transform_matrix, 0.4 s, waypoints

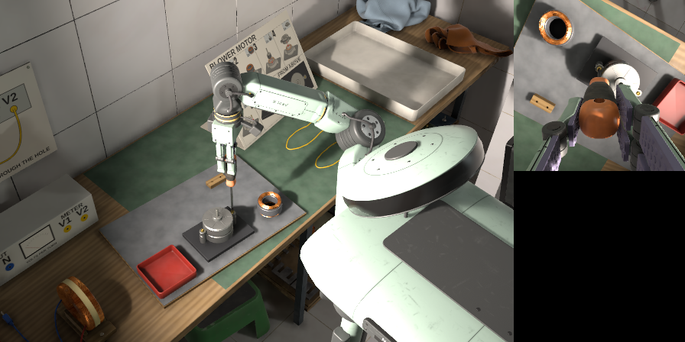R 632 11 1111, 0 0 -100, -53 85 0, 31. Base. Camera -247 676 2148, 54 -47 -70, -65 -76 0
matrix: -0.848 -0.530 0.002 0.632 -0.530 0.848 0.004 0.011 -0.004 0.002 -1.000 1.111; gripper: 0.031
base: 0.000 0.000 0.000

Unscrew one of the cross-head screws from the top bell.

matrix: -0.925 0.379 0.010 0.632 0.379 0.925 0.004 0.009 -0.008 0.007 -1.000 1.111; gripper: 0.022
